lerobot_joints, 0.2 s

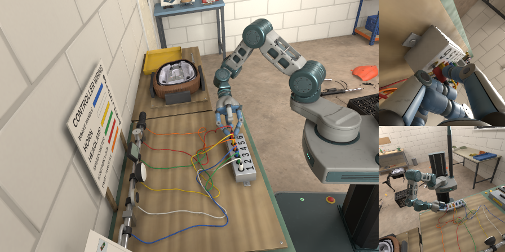R joints 53 -24 46 108 -72 46 -82, 459 -20 73, -16 85 -51, -9 50 86, 0, tips 0 19 132, 14 0 160, 0 -19 97, -14 0 159. Torso joints 541. Base. Camera 439 866 790, 17 -78 -60, -98 -12 -12
{"j1.pos": 52.8, "j2.pos": -23.7, "j3.pos": 45.9, "j4.pos": 107.8, "j5.pos": -72.4, "j6.pos": 45.9, "j7.pos": -82.4, "grip.pos": 0, "thumb_x.pos": 0.0, "thumb_y.pos": 19.0, "thumb_z.pos": 132.0, "index_x.pos": 14.2, "index_y.pos": 0.0, "index_z.pos": 159.9, "middle_x.pos": 0.0, "middle_y.pos": -19.2, "middle_z.pos": 96.6, "ring_x.pos": -14.4, "ring_y.pos": 0.0, "ring_z.pos": 159.0, "t1.pos": 541.3, "forward.pos": 0.0, "left.pos": 0.0, "turn_left.pos": 0.0}

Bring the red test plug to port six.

{"j1.pos": 52.8, "j2.pos": -23.8, "j3.pos": 46.5, "j4.pos": 107.6, "j5.pos": -71.7, "j6.pos": 45.6, "j7.pos": -82.9, "grip.pos": 0, "thumb_x.pos": 0.0, "thumb_y.pos": 25.1, "thumb_z.pos": 126.4, "index_x.pos": -0.5, "index_y.pos": 0.0, "index_z.pos": 152.8, "middle_x.pos": 0.0, "middle_y.pos": -23.4, "middle_z.pos": 96.9, "ring_x.pos": -0.9, "ring_y.pos": 0.0, "ring_z.pos": 152.1, "t1.pos": 541.0, "forward.pos": 0.0, "left.pos": 0.0, "turn_left.pos": 0.0}
